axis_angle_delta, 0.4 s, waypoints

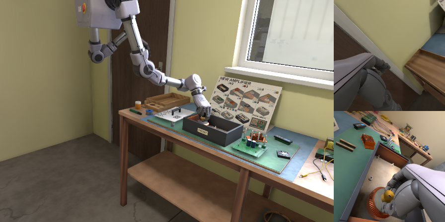R 462 -385 77, 2 0 -100, -5 -100 0, 24, tips 15 27 124, 22 65 125, 5 66 125, -12 42 56, -28 41 51. L 440 320 353, 0 0 -100, -100 0 0, 96, tips 15 12 123, 26 -105 124, 5 -106 125, -16 -106 122, -40 -102 103. Base. Camera -432 -1283 536, 55 77 -32, 83 -56 7

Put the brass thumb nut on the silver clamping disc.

right position: -0.1 -0.1 0.0; rotation: 0.01 0.01 -1.00 40.5; gripper: 0.9; thumb: 0.2 1.7 -0.4; index: -0.1 -0.7 -0.2; middle: 0.0 -0.8 -0.3; ring: 0.0 0.0 0.0; little: 0.0 -0.1 0.0
left position: 0.0 0.0 0.0; rotation: -0.85 0.52 -0.10 0.1; thumb: 0.0 0.0 0.0; index: 0.0 0.0 0.0; middle: 0.0 0.0 0.0
base: 0.0 -0.1 0.0
